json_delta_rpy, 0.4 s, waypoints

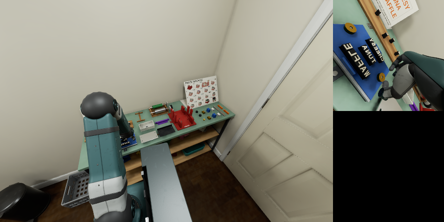R 40 -505 46, -25 -8 -97, 29 -96 0, 21, tips 17 21 106, 17 72 107, 6 44 75. Base. Head -105 41. Camera -82 92 797, -20 -73 -66, -97 26 0

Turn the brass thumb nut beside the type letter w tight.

{"arm": {"position": {"x": -2.2, "y": -1.0, "z": -27.9}, "rotation": {"roll": 0.0, "pitch": -0.1, "yaw": -0.3}, "grip": 0.23, "thumb": {"thumb_x": 0.7, "thumb_y": -0.2, "thumb_z": 0.1}, "index": {"index_x": 0.0, "index_y": 0.1, "index_z": 0.0}, "middle": {"middle_x": 0.0, "middle_y": 0.0, "middle_z": 0.1}}}
